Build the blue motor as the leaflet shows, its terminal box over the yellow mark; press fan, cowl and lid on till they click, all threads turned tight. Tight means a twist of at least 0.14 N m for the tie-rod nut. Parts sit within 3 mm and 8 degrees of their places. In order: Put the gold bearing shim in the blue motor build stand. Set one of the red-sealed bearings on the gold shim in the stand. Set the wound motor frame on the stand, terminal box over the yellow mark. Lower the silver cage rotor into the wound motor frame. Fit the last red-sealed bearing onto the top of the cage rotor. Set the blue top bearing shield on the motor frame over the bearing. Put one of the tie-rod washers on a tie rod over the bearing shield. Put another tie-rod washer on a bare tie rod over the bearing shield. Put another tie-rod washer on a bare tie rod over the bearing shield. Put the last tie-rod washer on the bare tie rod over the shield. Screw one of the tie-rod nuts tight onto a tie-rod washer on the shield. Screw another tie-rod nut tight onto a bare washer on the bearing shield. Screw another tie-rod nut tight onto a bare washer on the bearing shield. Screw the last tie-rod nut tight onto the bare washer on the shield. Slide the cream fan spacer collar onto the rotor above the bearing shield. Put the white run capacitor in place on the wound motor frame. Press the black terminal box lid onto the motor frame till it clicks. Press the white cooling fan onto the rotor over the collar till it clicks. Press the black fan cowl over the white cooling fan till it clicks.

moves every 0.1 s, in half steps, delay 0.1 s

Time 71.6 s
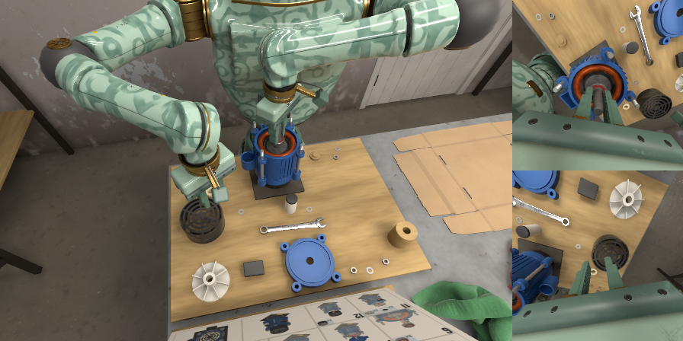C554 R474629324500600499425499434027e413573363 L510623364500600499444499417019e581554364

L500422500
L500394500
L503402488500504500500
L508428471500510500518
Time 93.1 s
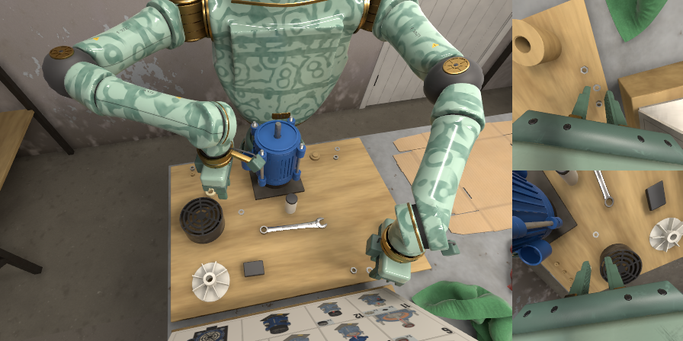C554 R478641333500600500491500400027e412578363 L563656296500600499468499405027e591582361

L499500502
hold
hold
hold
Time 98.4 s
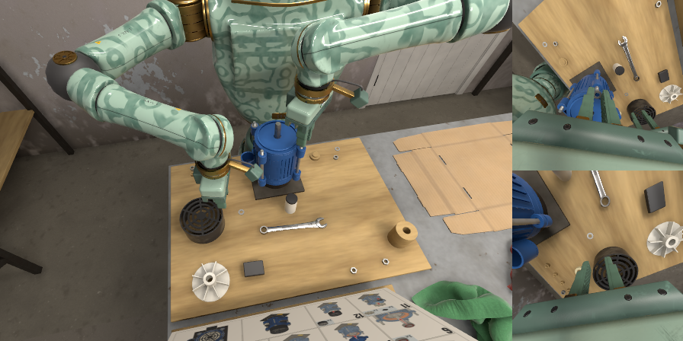C554 R478643332501600499493499400027e413578363 L524617354500600499444499417014e595551367

L501510503
L499506502
hold
L500500500
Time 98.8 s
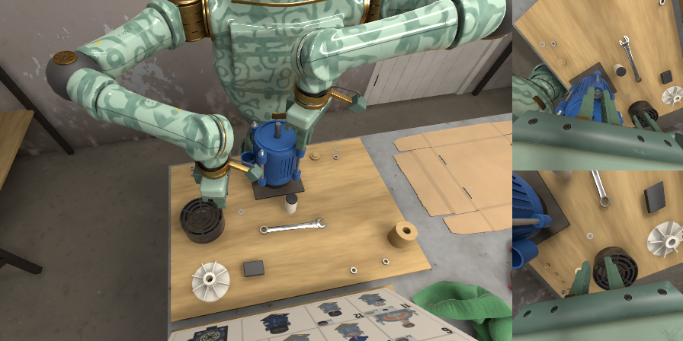C554 R478643332501600499493499400027e413578363 L524619354500600499444499417014e595551367

hold
hold
L499508502
L499514502
L500510500
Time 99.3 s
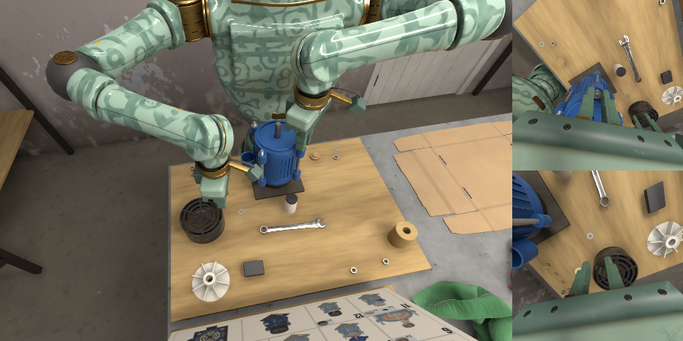C554 R478643332501600499493499400027e413578363 L524620354500600499444499417014e595552367

hold
hold
L501500503
L501500503501500498510
L499500502501500498508
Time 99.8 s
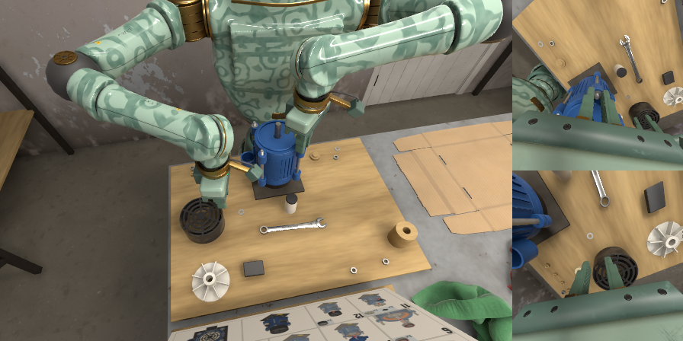C554 R478643332501600499493499400027e413578363 L524621354500600499444499417014e595553367

L500500500500500500500
hold
hold
L499498502
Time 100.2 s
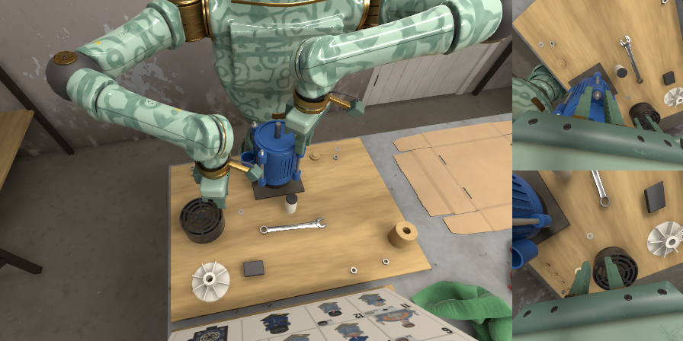C554 R478643332501600499493499400027e413578363 L524621354501600499444500417022e595553366

hold
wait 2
R517508505 L500478500
R535518509 L506456502500494500500
R545536511 L526456511500470500500
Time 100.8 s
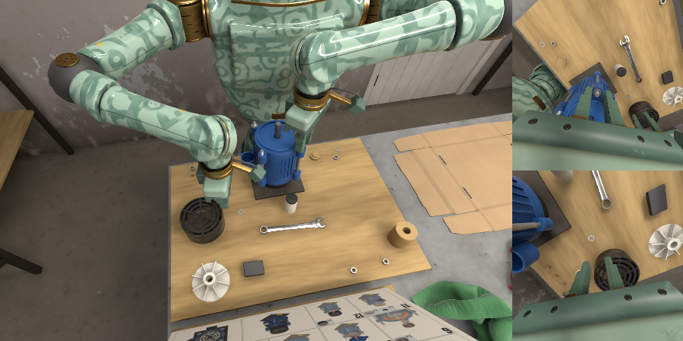C554 R481645333501600499493499400027e415580361 L525616354501600499446500416022e595550368

R545550511 L550466521500442500505
R527550507 L569482527500420500500
R510540502 L580494532500408500500
R502524501500500500500 L584502533500402500500
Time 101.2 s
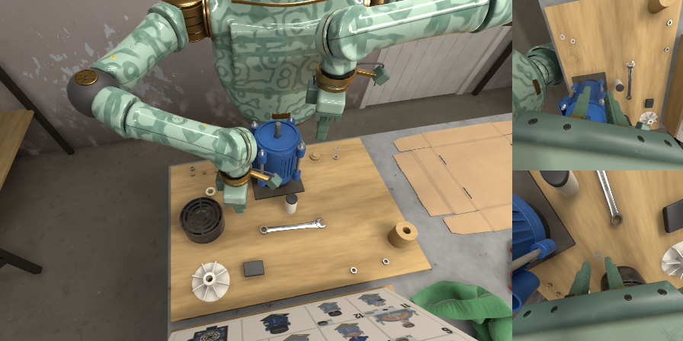C554 R487655334500600499493499400027e421586359 L539612360500600499498499400027e609549374

L585506534500400500500
R499500502 L585510534500402500500
L580514532501406498500
L563512525501424498500e555514545
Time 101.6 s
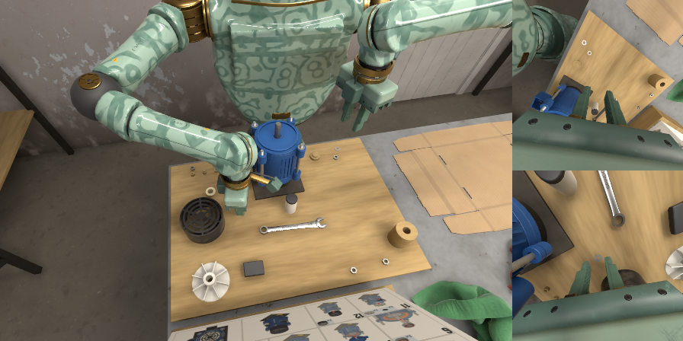C554 R488656334500600499493499400027e421586359 L559614367500600499571499430027e627553384

L546510520501446498500
L524506510501470498500
hold
hold
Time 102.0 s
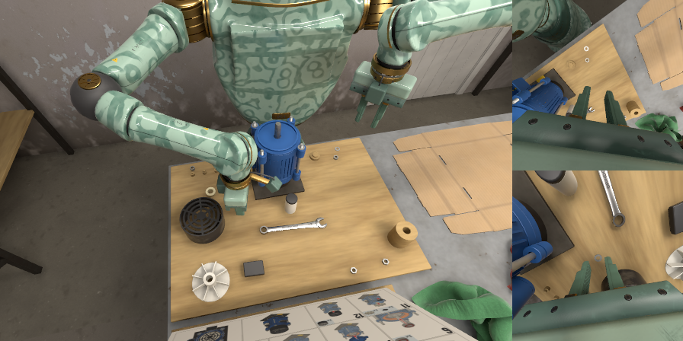C554 R487656334500600499493499400027e421587359 L563616369500600499583499445027e632555389

L499498502
R500502500
R497518501
R497534501
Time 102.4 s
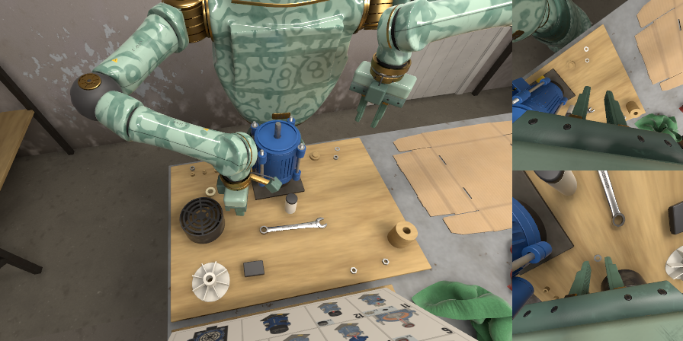C554 R487658334500600499493499400027e421587359 L563615369501600499583499445027e632555389

R497532501 L500500500
R499524502
R500512500
R500504500
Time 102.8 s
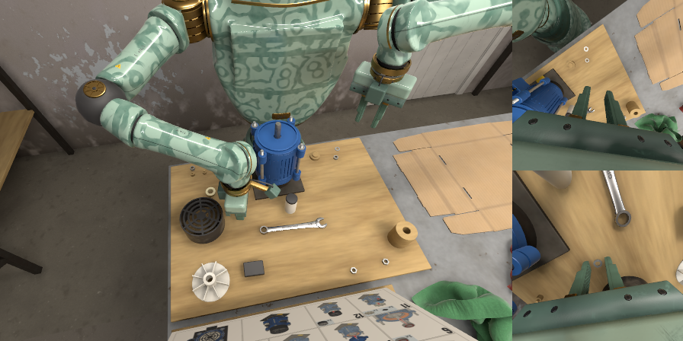C554 R487663334500600499493499400027e421590359 L563615369501600499583499445027e632555389

R500504500500500500473
hold
hold
hold
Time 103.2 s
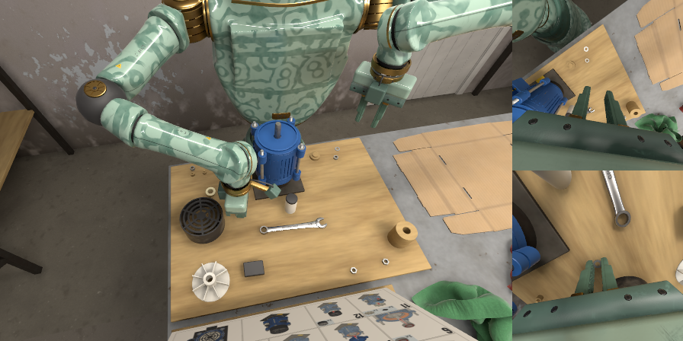C554 R487663334500600499493499400014e422590359 L563615369501600499583499445027e632555389

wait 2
R500482500
R500456500
R500424500
R499404502500498500500
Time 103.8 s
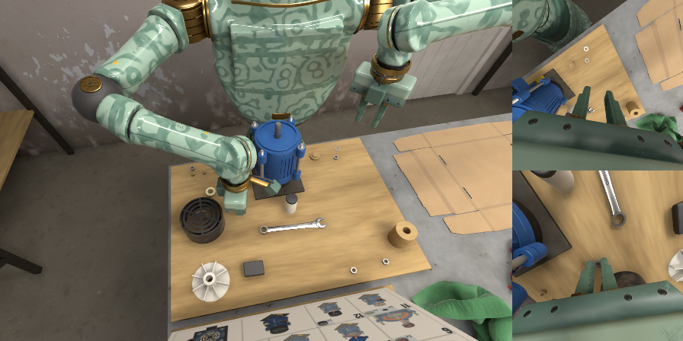C554 R487654334500600499493499400014e420585359 L563615369501600499583499444027e632555389

R502394505500494500500
R506394507502488501500
R512398514502476501500
R519400521500460500500
